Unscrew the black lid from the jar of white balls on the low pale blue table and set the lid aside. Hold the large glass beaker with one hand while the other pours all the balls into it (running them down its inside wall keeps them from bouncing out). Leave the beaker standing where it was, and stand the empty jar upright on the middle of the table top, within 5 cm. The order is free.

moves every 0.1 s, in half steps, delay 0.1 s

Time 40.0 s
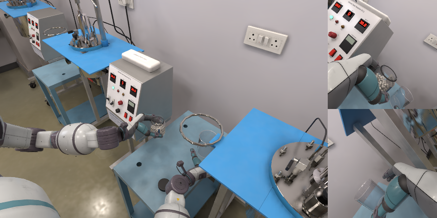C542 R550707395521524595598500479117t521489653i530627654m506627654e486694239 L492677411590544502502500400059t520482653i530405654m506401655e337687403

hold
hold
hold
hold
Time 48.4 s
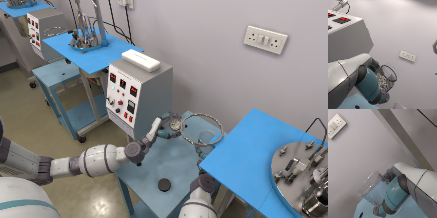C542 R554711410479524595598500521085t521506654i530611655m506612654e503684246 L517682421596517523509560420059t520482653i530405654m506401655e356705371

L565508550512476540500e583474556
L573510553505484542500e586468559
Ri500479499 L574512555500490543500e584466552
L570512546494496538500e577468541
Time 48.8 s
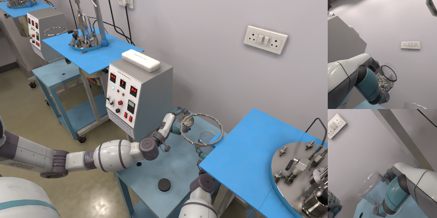C542 R554711410479524595598500521084t521506654i529610655m506611654e503684246 L529685432583537542506569427059t520482653i530405654m506401655e373700379

L559510538492502530500e562470538
L539506528494504521500
L522502517496504512500
Rt502532497i500481499 L508498506
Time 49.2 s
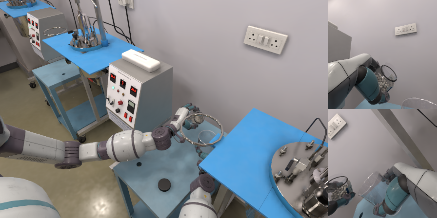C542 R554711410479524595598500521084t522506654i530610655m506611654e503684246 L541689440573555541492566425059t520482653i530405654m506401655e387694386

hold
hold
Rt502531498m500489499
Rt502529498i499482500
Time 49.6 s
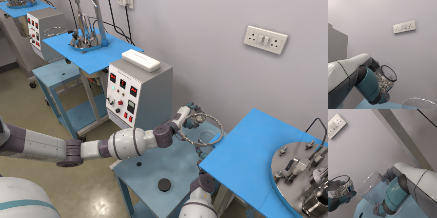C542 R554711410479524595598500521084t522506653i530610655m506611654e503684246 L543689441572557540490565424059t520482653i530405654m506401655e388694387

Ri499483500
hold
Rt502528498m501490499
L500496497503500502500
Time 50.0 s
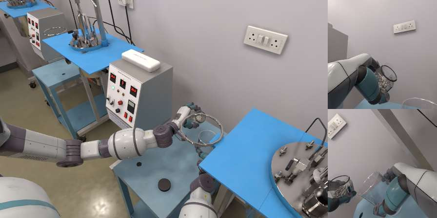C542 R554711410479524595598500521084t522506653i529610655m505611654e503684246 L543689441572557540490565424059t520482653i530405654m506401655e388694387

L502496494509500505500
L504496488518500509500
L506496482527500514500
L507494478535500517500
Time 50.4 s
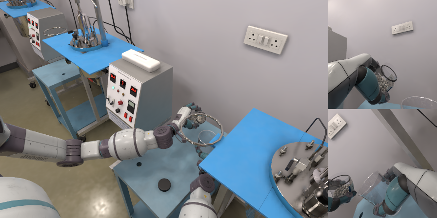C542 R554711410479524595598500521084t522506653i530610655m506611654e503684246 L543689440570557543488569429059t520482653i530405654m506401655e388693388

L507492478539500518500e505490514
L507492475541500519500e504490518
L507490478541500519500e505490516
L507494475538500519500e505492514
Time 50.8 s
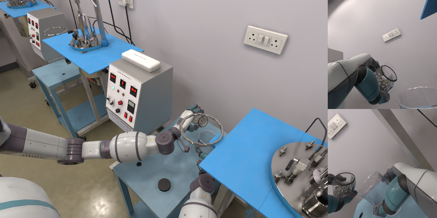C542 R554711410479524595598500521084t522506653i530610655m506611654e503684246 L544688436564551558479583449059t521482653i530405654m506402655e389692390

Rt501527498i500484500m500490499 L507490478539500518500
L507490478539502518500
L507490478541502519500
L507490480537500518500
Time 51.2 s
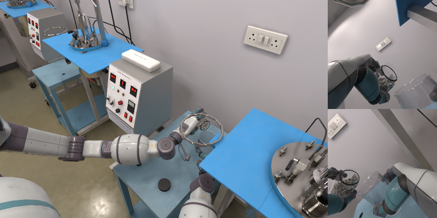C542 R554711410479524595598500521085t522506653i530610655m506611654e503684246 L546686432557541571468591473059t521482653i530405654m506402655e390690392

L505488484531500516500
L504488488524500511500
L503490490521502509500
L505494491517502508500
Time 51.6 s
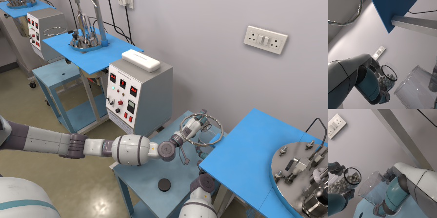C542 R554711410479524595598500521085t522506653i530610655m506611654e503684246 L547684429553530579457590494059t521482653i530405654m506402654e391689395

L502494494514500508500
L502494494512500507500
L502494494511500506500
L502494494512500504500
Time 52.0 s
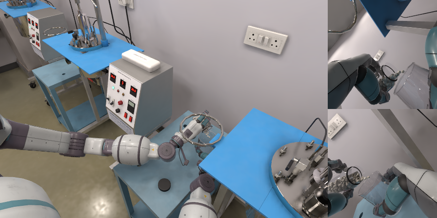C542 R554711410479524595598500521085t522506653i530610655m506611654e503684246 L547683428552524582453588504059t521482653i530405654m506402654e391688396

L502496494511500506500
Rt501527499 L502496494512500507500
L502494494511500506500e501490511
L500494493512500504500
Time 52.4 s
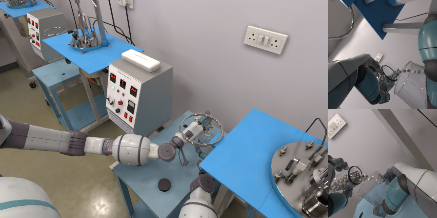C542 R554711410479524595598500521085t522506653i530610655m506611654e503684246 L548682427551519584449585512059t521482653i530405654m506402654e392687397

L501494496511500506500
L501496496512500507500
Rt502529498i499483500 L502494494512500507500
L502496494512500504500
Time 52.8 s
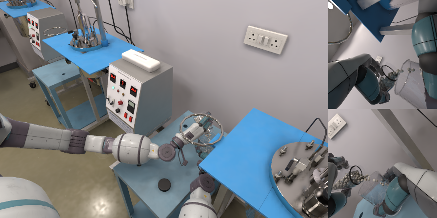C542 R554711410479524595598500521085t521505653i530610655m506611654e503684246 L548681426551514585446582519059t521482653i530405654m506402654e392685399

L502494494512500504500
L502496494511500506500
L502496494511500506500
L502496494512500507500
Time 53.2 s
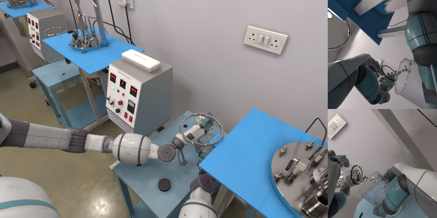C542 R554711410479524595598500521085t522505653i529610655m506611654e503684246 L549680425550509586443578525059t521482653i530405654m506402654e392685400

L502496494512500507500
L502498494511500506500
L502498494511502506500
L502498494511502506500
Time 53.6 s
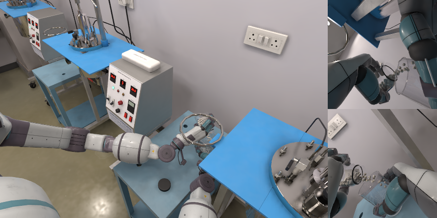C542 R554711410479524595598500521085t521505653i529610655m506611654e503684246 L549680424550503587440573532059t521482653i530405654m506402654e392684401

L501496496514500505500
L502496494514500505500
L502496494514500505500
L503496492514500508500
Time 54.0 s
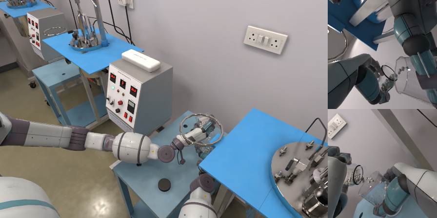C542 R554711410479524595598500521085t522505653i529610655m506611654e503684246 L550679423550498586437567539059t521482653i530405654m506402654e392683402

L503498492517500508500
L503498492517500508500
L503498492517500508500
L503498492518500509500
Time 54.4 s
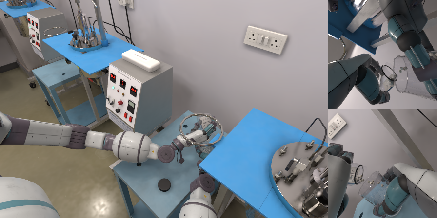C542 R554711410479524595598500521085t522505653i529610655m506611654e503684246 L551678421550490586434559546059t521482653i530405654m506402654e392682404

L505498491518500509500
L505498491518500509500
L505498491518500509500
L503500492518500509500
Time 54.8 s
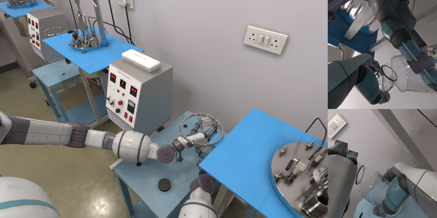C542 R554711410479524595598500521085t521505653i529610655m506611654e503684246 L551678419551483584430549552059t521482653i530405654m506402654e392681405

L503500492518500509500
L503500492517500508500
L502500494515500507500e502490514
L502502494512500507500
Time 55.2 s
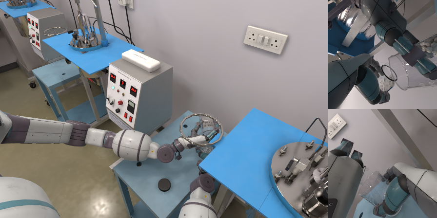C542 R554711410479524595598500521085t521505653i529610655m506611654e503684246 L552677418552475582428537558059t521482653i530405654m506402654e393679407

L502500497509500505500
hold
L501498498502500501500
hold
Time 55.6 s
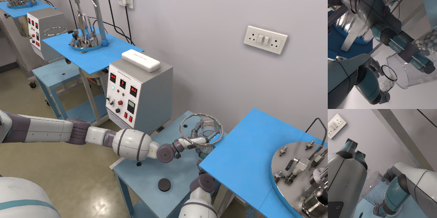C542 R554711410479524595598500521085t521505653i529610655m506611654e503684246 L553677417553471580427531560059t521482653i530405654m506402654e393678408

hold
Rt501527499i500484500 L499500502498502499500
Rt501513500i500492500m500495500 L496496505488502499500
Rt500499500i499500500m500500501 L494494511476502495500
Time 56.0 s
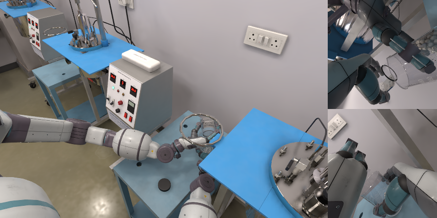C542 R554711410479524595598500521085t521505653i529610655m506611654e503684246 L553677417553472580427531560059t521482653i530405654m506402654e393678409

Ri500501500m500501500 L492492517460502487500
Ri500501500 L489496524447502477500
Rt501500500i500501500m500501499 L486502527436502471500
Rt500499500i500501500m500502500 L484510531433500469500
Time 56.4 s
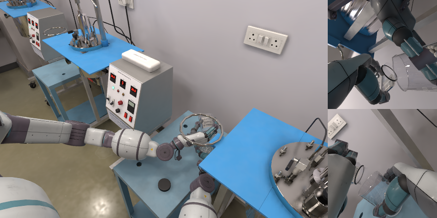C542 R554711410479524595598500521089t521503653i529612655m505612654e503684246 L551677420553488584431552551059t521482653i530405654m506402654e391680406

Rt500495500i500505500m500506500 L484512531433498469500
Rt500491500i500509500m500508500 L484516531435498470500e498522470
Rt500490500i500511500m500510500 L484512531435500470500e494518475
Rt500491499m500510500 L480508535433500469500e487518477
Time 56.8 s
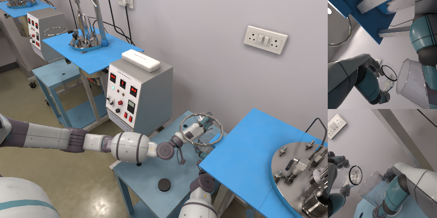C542 R554711410479524595598500522099t521498653i529618655m505618654e503684246 L548681426553517583446582519059t521482653i530405654m506402654e390685400

R499496492500506500500i500505500 L464496538433500469500
R497494478500516500500 L448486538435498470500
R490486457498530499500 L433480532437498467500
R482480441500540500500e417548467 L427486519438496465500e444528474
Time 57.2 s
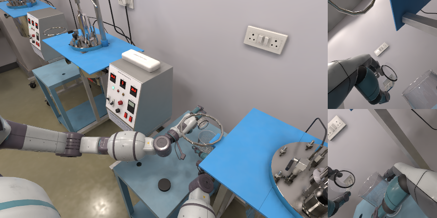C542 R554710408484524596599500517117t521489652i529627654m505627654e501686245 L542682433560541569465591477059t521482653i530405654m506402654e384690396

R471474432500546500500e400554469 L428500505440494464500e444532464
R460470434500544500500e394554477 L434514494440494464500e449534451
R447464441500534500500e408540475 L441534482441494465500e454540435
R441456449503522500500e432524470 L445544473442492463500e461540422
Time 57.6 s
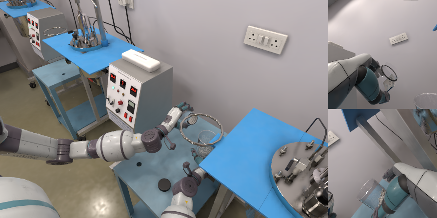C542 R550706396511525596599500489118t521489652i529627654m505628654e484695238 L528682434570551550487578438059t521482653i530405654m506402654e373696389

R442458458503514500500e452512471 L458558460442490463500e469536418
R447464467501508498500 L468566450444488464500e475524440
R461472478500504500500 L481574443446488469500e482514464
R475482486500502500500 L491580440448488470500e490510474
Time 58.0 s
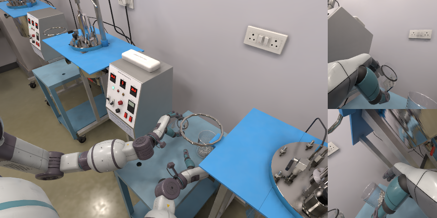C542 R539697386522524594597500477118t521489652i529627654m505628654e473698232 L519693427581548533508547412059t521482653i530405654m506402654e365703376

R489492494 L501584440448488473500e501508478
L506580446453488476500e508510466
L507568465465490486500e511510463
L505558481479494494500e509508469
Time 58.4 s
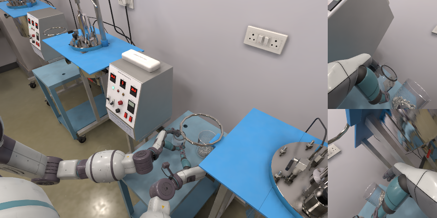C542 R536695385523525594597500476118t521489652i529627654m505628654e472698230 L518709415588541525522510403059t521482653i530405654m506402654e364705370

L502538494491496498500e505504484
L498526499
L500512500
hold
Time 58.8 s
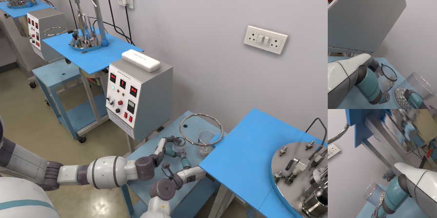C542 R536695385523524594597500476118t521489652i529627654m505628654e472698230 L519718412588540524526500403059t521482653i530405654m506402654e366706365

L500500500
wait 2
Lt501482498i500511499m500507499
Lt499500500i500501500m500501500
Lt500501500i500499500m500499500
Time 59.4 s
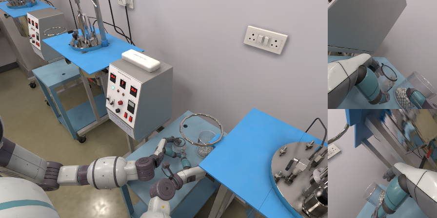C542 R536695385523524594597500476118t521489652i529627654m505628654e472698230 L519719412588541524526500403060t521483653i530404655m506401655e366706365

hold
Lt500499500i500499500m500499500
Lt500500499i500499500m500499500
Lt500504500i500495500m500495500
Lt500508500i500490500m500492500
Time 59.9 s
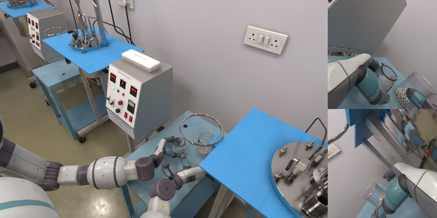C542 R536695385523524594597500476118t521489652i529627654m505628654e472698230 L519719412588541524526500403064t521485653i530402655m506400655e366706365

Lt500510500i500489500m500490500
Li500491500m500492500
Lm500496500
Lm500499500
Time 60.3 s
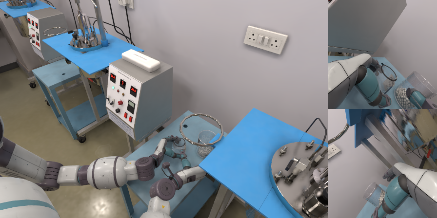C542 R536695385523524594597500476118t521489652i529627654m505628654e472698230 L519718412588541524526500403084t521494653i530391655m506389655e366706365

L494498498t500502500i500498500m500499500
L485496496t500505501i500494500m500495500
L468490493t500506501i500493500m500494500
L449482488t501505500e450502499
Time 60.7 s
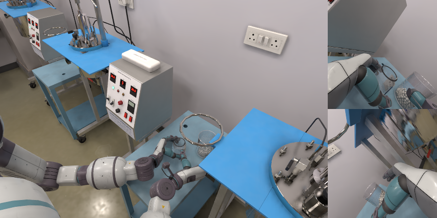C542 R536695385523524594597500476118t521489652i529627654m505628654e472698230 L518718412588541524526500403091t521498653i530387655m506387655e364706365

L440466486e442500503
L446448491e448498508
L456434499e463496512
L465426503e473496515
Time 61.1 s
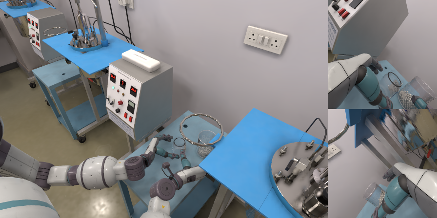C542 R536695385523524594597500476118t521489652i529627654m505628654e472698230 L507712410588541524526500403100t522502653i530382655m506382655e354706366

L471428505e483496515
L478434506e491496515
L484448505e495496514
L489464504
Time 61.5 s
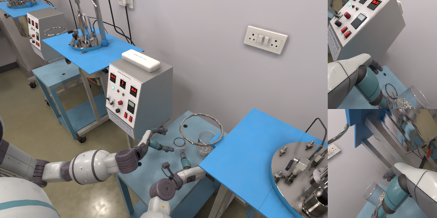C542 R536695385523524594597500476118t521489652i529627654m505628654e472698230 L501697410588541524526500403100t522503653i530382655m506382655e350705369

L493480502
hold
hold
hold
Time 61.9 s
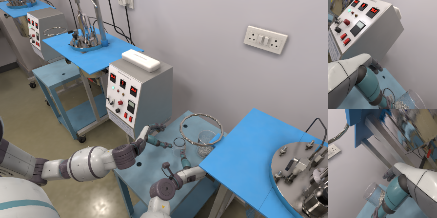C542 R536695385523524594597500476118t521489652i529627654m505628654e472698230 L499692411588541524526500403100t522503653i530382655m506382655e350705370

hold
hold
hold
hold
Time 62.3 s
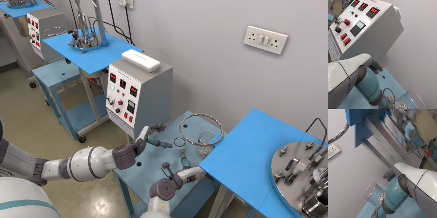C542 R536695385523524594597500476118t521489652i529627654m505628654e472698230 L499692411588541524526501403100t522503653i530382655m506382655e350705370

hold
hold
hold
hold
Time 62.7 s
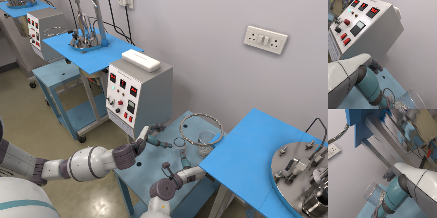C542 R536695385523524594597500476118t521489652i529627654m505628654e472698230 L499692411588541524526501403100t522503653i530382655m506382655e350705370

done
